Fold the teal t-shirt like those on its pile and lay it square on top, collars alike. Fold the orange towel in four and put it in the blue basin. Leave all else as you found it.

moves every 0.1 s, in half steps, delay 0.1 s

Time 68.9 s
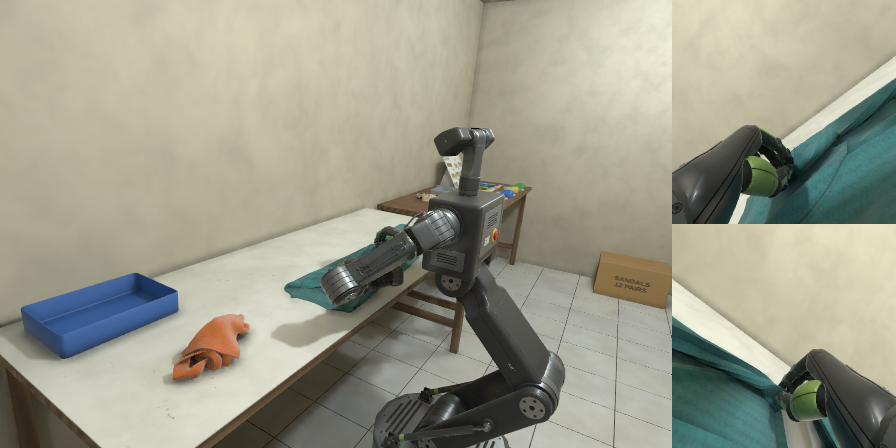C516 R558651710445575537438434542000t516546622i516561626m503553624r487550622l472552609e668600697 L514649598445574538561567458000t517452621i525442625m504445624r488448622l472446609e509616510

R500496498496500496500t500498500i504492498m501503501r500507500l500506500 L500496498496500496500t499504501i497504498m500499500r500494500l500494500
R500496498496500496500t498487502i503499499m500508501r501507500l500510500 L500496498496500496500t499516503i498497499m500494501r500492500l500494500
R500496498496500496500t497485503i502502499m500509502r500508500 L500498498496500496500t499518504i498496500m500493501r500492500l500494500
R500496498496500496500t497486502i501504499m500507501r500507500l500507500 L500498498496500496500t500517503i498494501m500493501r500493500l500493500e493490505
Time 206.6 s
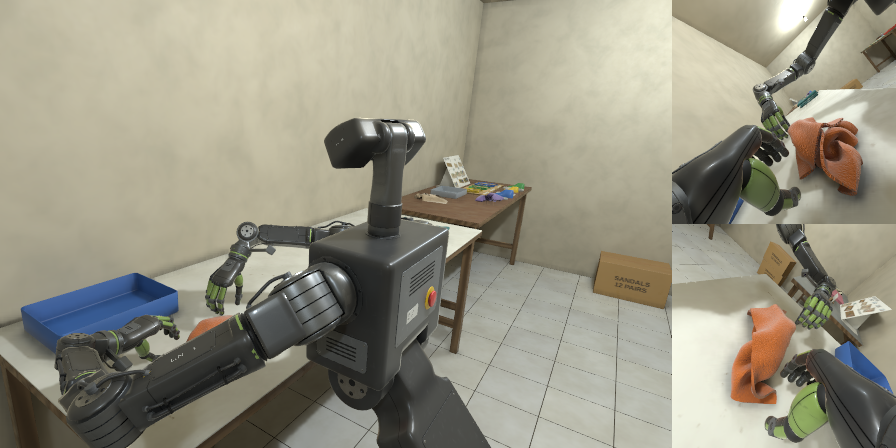C516 R428645525499600498454498411058t515510624i521583625m504584625r487584622l473586609e511597552 L403646473529579555463562431045t515483624i521423625m504423625r488422622l472420609e423610375

R493514491500506502500t500503500i500497500m500496500r500497500l500497500
R495520491500506502500t500508500i500496500m500498500
R496522496500506500500t500501500i500498500m500497500r500498500l500498500
R498524498t500504500i500498500m500499500
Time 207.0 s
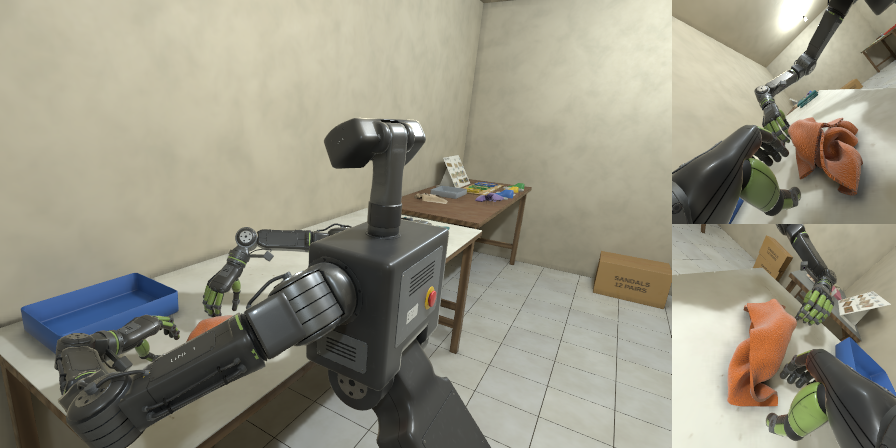C516 R426649524499600498450498413050t515516625i521580625m504581625r487582622l473583610e511599551 L403646473529579555463562431045t515483624i521423625m504423625r488422622l472420609e423610376

R502526498500502500500t500498500i500499500m500498500r500499500
R504524498500502500500i500500501m500499500r500499500
R504518498i500501500
R504514498500502502500
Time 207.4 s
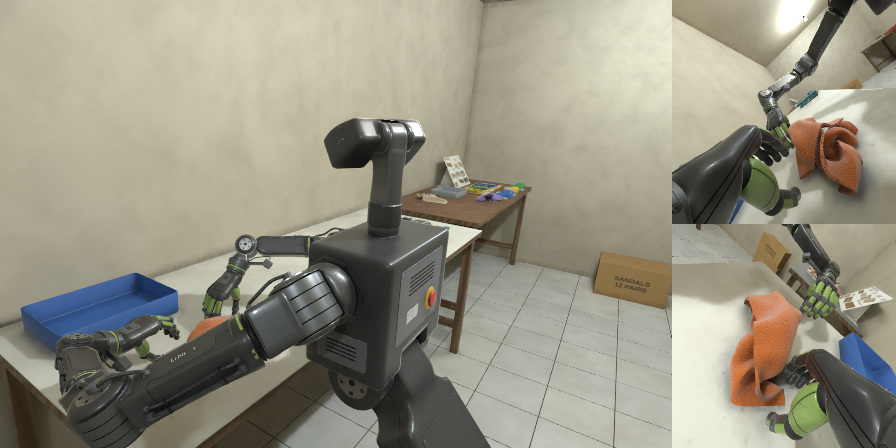C516 R426654523499600498449498414049t515515625i521579626m504580625r487580622l473582610e511601550 L403646473529579555463562431045t515483624i521423625m504423625r488422622l472420609e423610376

R504510498
R502504500
hold
hold
